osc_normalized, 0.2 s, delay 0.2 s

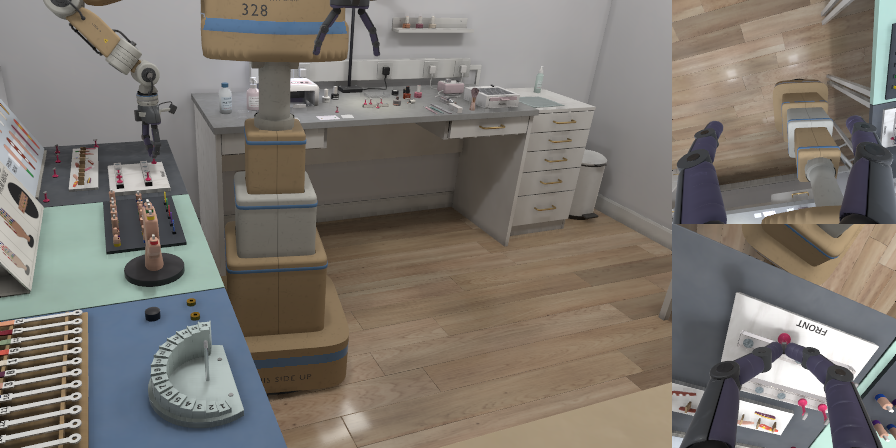R 81 -370 828, 1 1 -100, 88 48 2, 1, tips 0 -9 146, 0 8 146. L 386 136 1187, 0 0 -100, 0 -100 0, 126, tips 0 75 146, 0 -74 147. Base. Camera 1802 -174 1412, -88 19 -43, 19 98 5

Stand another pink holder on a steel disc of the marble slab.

[0.137, -0.022, -0.012, -0.007, -0.001, -0.142, 1.00, 0.000, 0.000, 0.000, 0.000, 0.000, 0.000, 0.000, 0.000, 0.000, 0.000, 0.000, 0.000, -1.00, 0.000, 0.000, 0.000, 0.000, 0.000, 0.000, 0.000, 0.000, 0.000]
